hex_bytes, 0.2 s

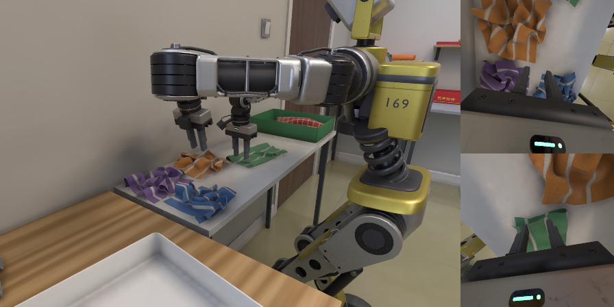R 44 374 981, 4 100 5, -77 0 64, 36. L -96 289 834, 14 97 19, 81 0 -58, 31. Base. Camera 413, 0 35 94, 100 -1 0

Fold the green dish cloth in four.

8198018858037D07E7AB8800800800800800800B85800800800
